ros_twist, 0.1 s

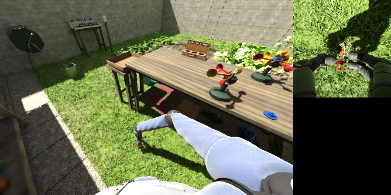R 607 56 32, 1 0 -100, -99 -16 0, 30, tips 0 -27 159, 15 26 160, -15 25 160. Base. Camera 137 -6 1278, 72 -3 -70, -5 -100 0

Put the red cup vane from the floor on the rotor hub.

twist: {linear: {x: 0.000, y: 0.000, z: -0.050}, angular: {x: 0.01, y: 0.01, z: -0.04}}
gripper: {position: 0.030}
thumb: {thumb_x: 0.000, thumb_y: 0.000, thumb_z: 0.000}
index: {index_x: 0.000, index_y: 0.000, index_z: 0.000}
middle: {middle_x: 0.000, middle_y: 0.000, middle_z: 0.000}
cmd_vel: {linear: {x: 0.000, y: 0.000}, angular: {z: 0.00}}
